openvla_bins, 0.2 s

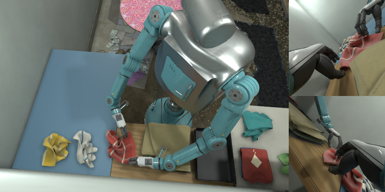R -125 237 1181, 17 83 53, 27 48 -84, 41, tips 15 19 124, 21 75 125, 4 75 125. L -59 396 1105, -59 34 73, 81 23 54, 43, tips 15 -18 124, 21 -75 125, 4 -76 125. Base. Camera 1213, 2 -40 -92

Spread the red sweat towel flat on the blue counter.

128 128 128 128 128 128 111 128 128 128 128 128 128 128 128 128 128 128 128 128 128 128 114 128 128 128 128 128 128 128 128 128 128 128 128
